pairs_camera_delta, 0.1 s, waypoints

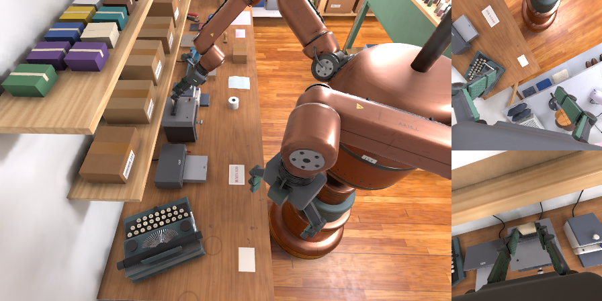R -234 -275 1139, -70 40 59, 3 -81 58, 44. L 124 139 565, 1 58 81, 69 59 -43, 138. Camera 1042, 0 -58 -81

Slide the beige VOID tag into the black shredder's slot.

R: position x=-1 y=+10 z=+14 rotation rx=+0.0 ry=+0.0 rz=-0.2 grip=-4 | L: position x=+0 y=+0 z=+0
